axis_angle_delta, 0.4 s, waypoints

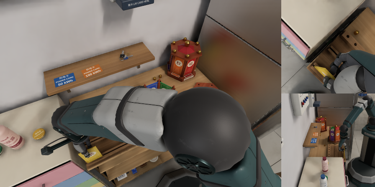R 544 -66 118, -39 46 -80, 51 -61 -60, 0, tips 20 60 115, 23 70 98, 5 73 103. Base. Camera 317 54 730, 13 -58 -80, -98 -20 -1

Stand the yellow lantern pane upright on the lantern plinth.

position: 0.0 0.0 1.1; thumb: 0.3 1.0 -0.7; index: 0.0 -0.1 0.0; middle: 0.0 -0.1 0.0
base: 0.0 0.0 0.0
